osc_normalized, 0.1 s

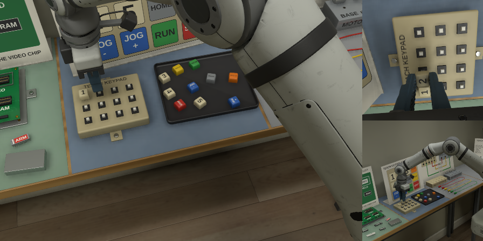R 654 281 65, -1 0 -100, -100 8 1, 19. Camera 89 281 685, 55 -17 -82, -33 -94 -2

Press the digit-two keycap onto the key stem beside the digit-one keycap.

[0.000, 0.000, 0.000, 0.000, 0.000, 0.000, 1.00]
